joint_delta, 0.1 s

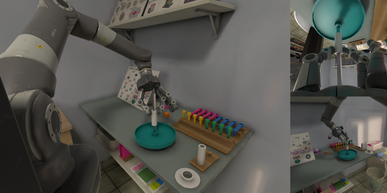R joints -9 53 -55 90 -14 96 11, 446 -293 156, -56 -9 -82, 8 -100 6, 19, tips 0 -22 175, 30 95 177, 0 20 177, -30 94 176. Torso joints 696. Base. Camera -177 -198 444, 94 -9 -33, -11 -99 -4

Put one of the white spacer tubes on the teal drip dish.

R504519512511533458520485t500525489i500500500m500461480 B500500500
